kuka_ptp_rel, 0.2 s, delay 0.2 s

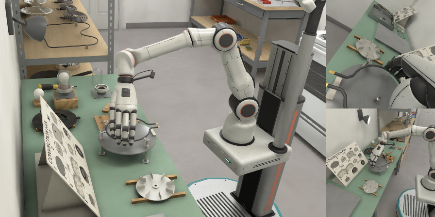R joints 20 19 92 17 84 -125, 615 -53 100, 1 1 -100, 40 92 2, 136, tips 22 -33 165, 30 168 164, 6 168 166, -18 164 164, -40 159 137. Torso joints 385. Base. Camera 1146 1112 919, -44 -76 -48, -88 47 8

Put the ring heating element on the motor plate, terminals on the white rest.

PTP_REL {A1 -0.03, A2 0.05, A3 0.18, A4 0.15, A5 -0.25, A6 -0.04}
